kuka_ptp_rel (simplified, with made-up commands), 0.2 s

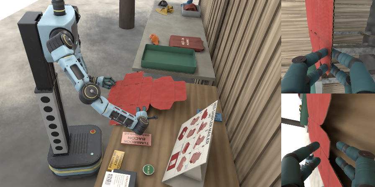R joints 31 41 -39 38 127 -78 47, 498 -298 852, 22 87 -43, 18 -48 -86, 32, tips 19 -24 131, 19 24 131, -19 24 131, -19 -24 131. L joints -10 29 -61 67 -118 -59 151, 341 158 750, 96 -25 -11, -10 2 -99, 0, tips 19 7 130, 19 -7 130, -19 -6 130, -19 6 131. Torso joints 793. Base. Camera 295 -1238 1770, 15 77 -62, 99 -14 6

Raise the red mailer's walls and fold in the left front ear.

R: PTP_REL {A1 -0.04, A2 0.03, A3 0.01, A4 0.08, A5 0.01, A6 0.03, A7 0.02}
R: GRIP(31.6)
L: PTP_REL {A1 0.53, A2 -0.51, A3 -0.32, A4 -1.34, A5 -0.58, A6 -0.80, A7 0.91}
